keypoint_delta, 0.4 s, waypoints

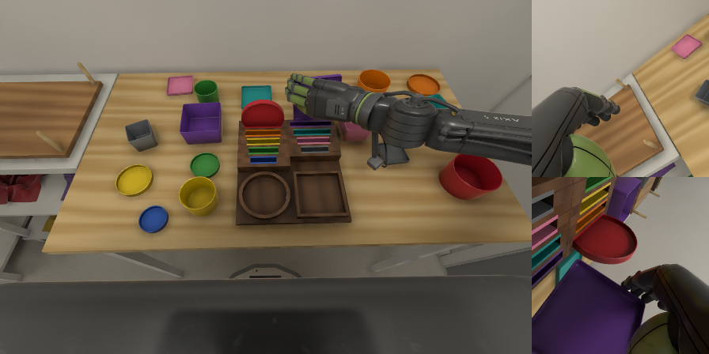R 117 363 427, -3 31 95, -99 9 -6, 96, tips 15 -13 122, 21 107 124, 4 107 125, -12 106 121, -28 100 105. L -480 181 247, 0 100 0, 1 0 -100, 96, tips 15 12 123, 21 -106 124, 4 -106 125, -13 -107 122, -28 -104 102. Base. Head -1 61. Camera 509, 0 87 49, 100 0 0

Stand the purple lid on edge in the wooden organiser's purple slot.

R500514505493493502506493502t499515503i500491503m500497501r500497501l500501500 L500500500 B500500500 E501500
